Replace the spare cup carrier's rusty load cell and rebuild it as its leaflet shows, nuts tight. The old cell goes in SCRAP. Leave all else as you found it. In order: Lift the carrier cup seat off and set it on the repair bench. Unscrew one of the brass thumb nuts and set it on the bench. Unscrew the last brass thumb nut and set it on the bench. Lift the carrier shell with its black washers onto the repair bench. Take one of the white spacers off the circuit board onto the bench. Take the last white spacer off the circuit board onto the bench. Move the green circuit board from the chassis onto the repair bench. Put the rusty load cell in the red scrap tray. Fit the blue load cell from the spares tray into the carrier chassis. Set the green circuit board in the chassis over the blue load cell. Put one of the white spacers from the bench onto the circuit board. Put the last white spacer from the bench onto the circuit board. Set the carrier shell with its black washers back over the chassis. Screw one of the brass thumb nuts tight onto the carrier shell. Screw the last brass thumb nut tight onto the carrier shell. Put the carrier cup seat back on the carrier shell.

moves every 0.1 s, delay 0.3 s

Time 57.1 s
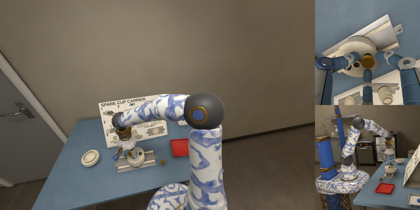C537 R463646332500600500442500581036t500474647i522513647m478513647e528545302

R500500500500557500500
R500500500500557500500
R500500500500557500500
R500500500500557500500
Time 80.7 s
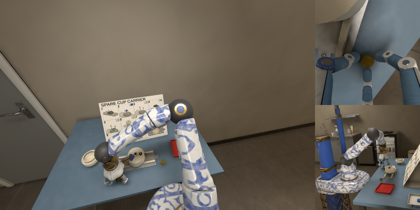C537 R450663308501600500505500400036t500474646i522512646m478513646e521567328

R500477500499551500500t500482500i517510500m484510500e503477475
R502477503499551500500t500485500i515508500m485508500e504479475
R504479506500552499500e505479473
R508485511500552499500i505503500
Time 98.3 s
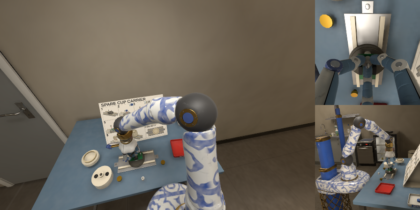C537 R463652332500600500532500595010t500487646i512507646m489506646e523545301

R503494474t500507497i491495496m509494495
R504508464t500506497i493496496m508495496
R505522460i492496496
R505529462
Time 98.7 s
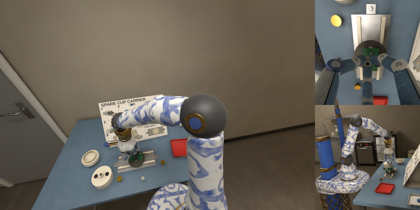C537 R463645329500600500532500595010t500487646i512507646m489506647e525542295

R505529465t500507497m509494495
R503528476t500508496i490494495m511493494
R501526489e492507518
R500521496i490494494
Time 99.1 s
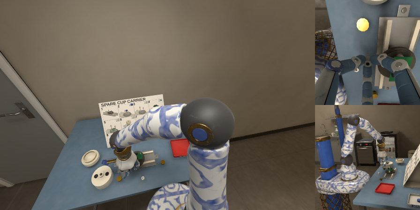C537 R465654312500600500532500595010t500488646i512507646m489506647e523539287

R501513499
R501506499
R500502500t500506497i493496496m507496496
Rm508495496
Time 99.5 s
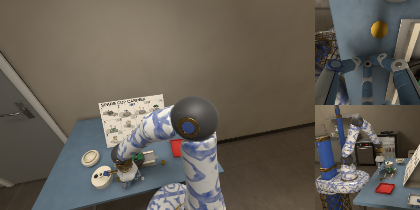C537 R466665307500600500532500595009t500488646i512507646m489506647e519542293

Rt500507497i491495496m509495495
Rt500506497i492495496m508495496
Rt500503499i497498499m503498499
R500500500t500499500i501500500m499500500
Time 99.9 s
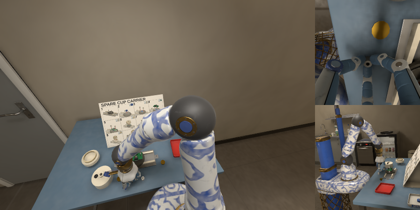C537 R466666307500600500532500595010t500488646i512507646m489506647e519542294

Rt500499500i501501500m499501500
Rt500498500i502501500m498501500
Rt500498500
Rt500495500i504502500m496502500
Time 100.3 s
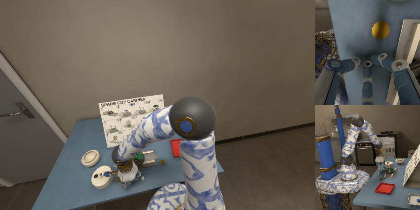C537 R466666307500600500532500595012t500487646i513507646m488507647e519542294

Rt500495500i504502500m495503500
R500499500t500498500i501501500m498501500
R500492500t500495500i504503500m495503500
R500484500t500490500i508505500m491505500
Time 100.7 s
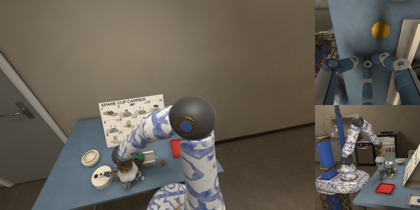C537 R466666307500600500532500595016t500484646i515508646m486508647e519542294

R500476500t500485500i513507500m487508500
R501471503
R504470513i507504500
R508472525
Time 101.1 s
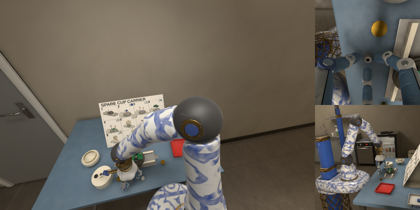C537 R466661307500600500532500595034t500475646i521512646m479512647e520541291

R510477533
R511481537
R512486538
R512493537
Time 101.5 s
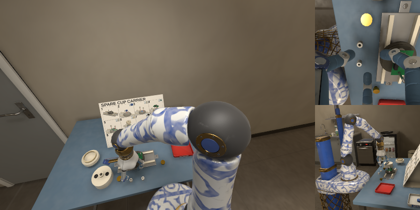C537 R467649312499600500532500595052t500466646i530517646m471517647e525538282

R509502530e506506522
R506510522
R503513512
R501513503
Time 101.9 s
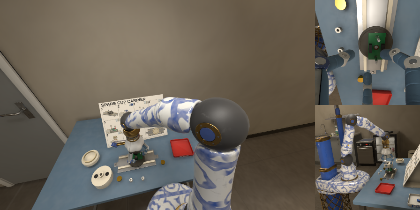C537 R473643330500600499532501595053t500466646i530517646m470517647e528539286

R500508499
hold
hold
R500505500
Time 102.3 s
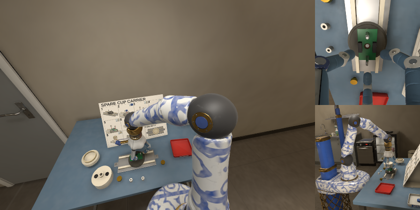C537 R474649335500600499532501595053t500466646i530517646m470517647e529541294

R500511500
R500513500
R500512499t500502500i498499500m503498499
R501507499t500508500i493496500m508495499
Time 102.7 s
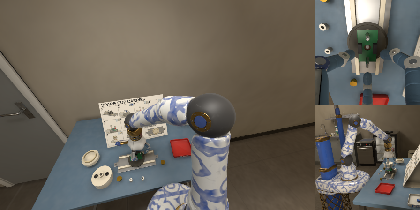C537 R474651335500600499532501595053t500466646i530517646m470517647e528542295

Rt500512500i490494500m511494500
Rt500511500i490494500m509495500
Rt500501499i498498499m501499499
R500500501t500503497i494495496m502498497
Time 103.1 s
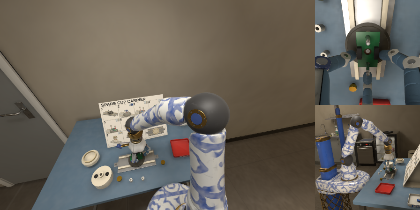C537 R474655335500600499532501595044t500470647i527515647m475515646e528543298

R500501501500501500500t500506496i490492494m505497496
hold
Rt500510497i490493496m506497498
R501499500m503498499
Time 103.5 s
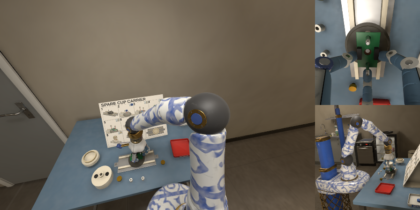C537 R474655335500600500532501595037t500471646i524515646m480511645e528543298

R500496500500498500500i491492497m502499500
R500493500500497500500
R500488500
R500484500i491490496m502499499
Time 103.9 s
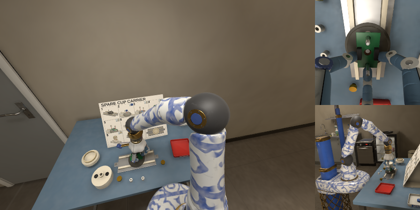C537 R474655335500600500532501595033t500472646i524515646m485509643e528543298

R500479499
R497476499
R486478493
R472485486
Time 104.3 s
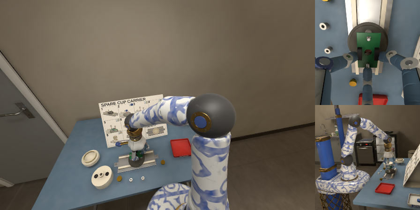C537 R474650335500600500530500595033t500473646i524516646m485509643e528541294

R462496481i492488496e488506512
R457504479500501500500e483510519
R455507479e478511519
R454508477e474512518
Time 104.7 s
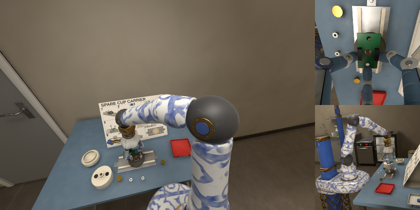C537 R465641330500600500530500595032t500473646i523516646m486508642e527540290

R455508478
R455508478
R455508478
R455508478500501502500
